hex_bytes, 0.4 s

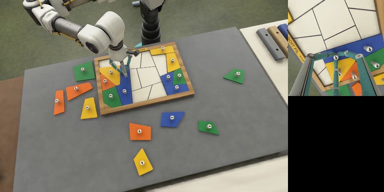R -125 670 413, 1 100 0, -66 1 -75, 10, tips 0 -10 199, 9 5 199, -11 6 199. Base. Camera 700, -3 92 38, 100 4 0

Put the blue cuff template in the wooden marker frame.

7FC80480A800800800E7E8007A580E88084A82278E835817800800800
